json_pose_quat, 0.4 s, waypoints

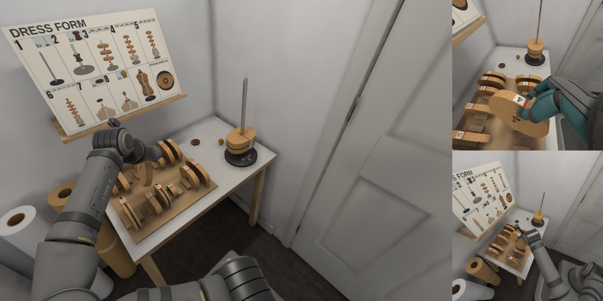R 516 -63 246, 64 8 -76, -30 -89 -35, 6, tips 13 27 104, 13 54 105, 6 36 54. Base. Camera -1 100 717, 52 -53 -67, -71 -71 0
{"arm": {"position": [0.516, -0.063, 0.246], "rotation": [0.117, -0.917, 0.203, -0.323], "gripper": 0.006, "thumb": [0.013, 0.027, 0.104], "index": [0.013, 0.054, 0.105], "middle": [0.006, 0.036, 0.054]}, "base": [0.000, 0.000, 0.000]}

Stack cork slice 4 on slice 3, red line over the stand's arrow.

{"arm": {"position": [0.494, -0.169, 0.316], "rotation": [0.204, -0.815, 0.333, -0.429], "gripper": 0.000, "thumb": [0.014, 0.041, 0.100], "index": [0.015, 0.041, 0.101], "middle": [0.006, 0.037, 0.053]}}
